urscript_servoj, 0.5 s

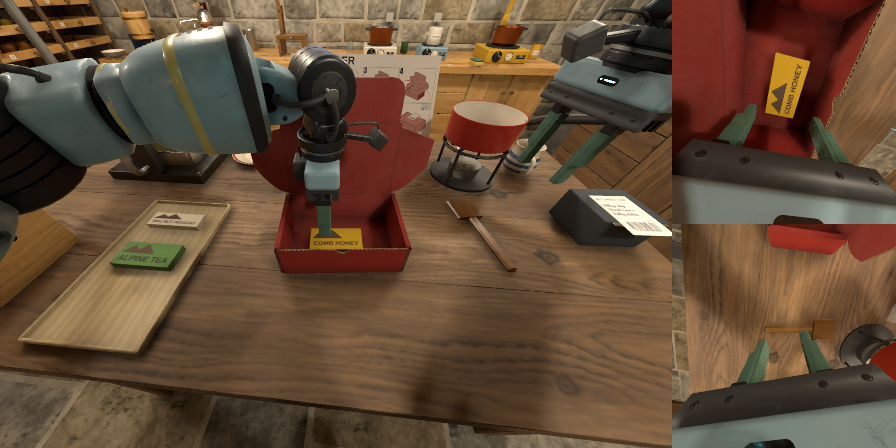R joints 149 54 -91 92 -67 103 -68, 518 -307 210, -1 14 -99, 94 35 4, 44. L joints 138 13 -95 84 -76 91 -19, 532 19 101, 0 0 -100, -100 0 0, 74. Torso joints 306. Base. Head 0 46. Camera 225 -1 387, 69 0 -72, 0 -100 0
servoj([2.5956, 0.9360, -1.5963, 1.6071, -1.1770, 1.7983, -1.1853]) # right
rq_move(153) # right
servoj([2.4074, 0.2304, -1.6496, 1.4659, -1.3242, 1.5800, -0.3400]) # left
rq_move(83) # left
set_torso([0.306])
set_base([0.000, 0.000, 0.0000])
set_head([0.0019, 0.8050])

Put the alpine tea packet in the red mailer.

servoj([2.5895, 0.9377, -1.5991, 1.6113, -1.1797, 1.7921, -1.1852]) # right
servoj([2.4298, 0.6008, -1.6496, 1.7151, -1.3283, 1.6266, -0.4543]) # left
rq_move(47) # left
set_torso([0.309])
set_base([0.000, 0.000, 0.0001])
set_head([0.0035, 0.8067])
